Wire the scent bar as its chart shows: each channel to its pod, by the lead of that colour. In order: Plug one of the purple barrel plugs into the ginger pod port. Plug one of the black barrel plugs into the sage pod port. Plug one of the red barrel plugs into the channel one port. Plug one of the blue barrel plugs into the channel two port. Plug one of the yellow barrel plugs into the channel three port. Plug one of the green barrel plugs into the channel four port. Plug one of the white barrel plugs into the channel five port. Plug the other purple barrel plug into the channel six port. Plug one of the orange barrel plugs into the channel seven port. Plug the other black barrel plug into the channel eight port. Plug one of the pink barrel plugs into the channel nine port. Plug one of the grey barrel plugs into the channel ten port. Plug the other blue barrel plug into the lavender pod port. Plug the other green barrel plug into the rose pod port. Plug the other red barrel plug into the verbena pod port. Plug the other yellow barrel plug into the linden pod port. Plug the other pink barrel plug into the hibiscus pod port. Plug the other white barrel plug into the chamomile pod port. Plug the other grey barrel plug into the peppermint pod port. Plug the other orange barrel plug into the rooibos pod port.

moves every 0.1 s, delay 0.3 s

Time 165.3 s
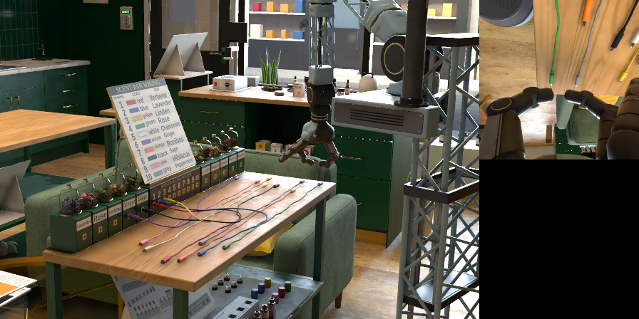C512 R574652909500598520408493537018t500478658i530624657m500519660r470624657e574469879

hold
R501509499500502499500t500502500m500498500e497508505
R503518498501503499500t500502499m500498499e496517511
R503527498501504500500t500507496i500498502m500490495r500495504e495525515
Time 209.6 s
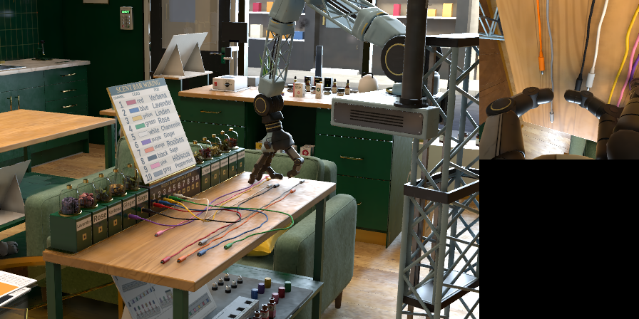C512 R546661900525596488412527538017t500479657i530625656m500519660r470625656e550486873

R506500522500482500500
R504500522500482499500
R503499521500482500500
R501499521501482500500i500500501
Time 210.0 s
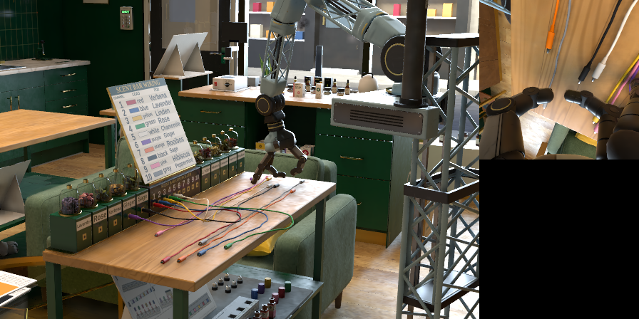C512 R549661909527596496405527515017t500479657i530625656m500519660r470625657e551487874

R500499522501482500500
R498500522501482500500
R497500521501483500500
R498500514501489500500
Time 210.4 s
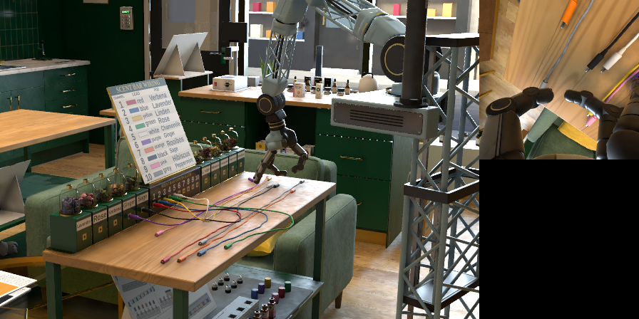C512 R550661917527596502404528490017t500479657i530626656m500519660r470625657e552487876

hold
R500498500
R500494499
R500487500
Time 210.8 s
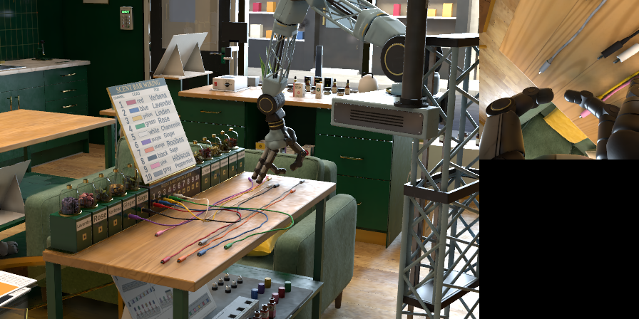C512 R549661924526596508408528473017t500479657i530625657m500519660r470625657e553488878

R500483500
R501487500
hold
R500500500
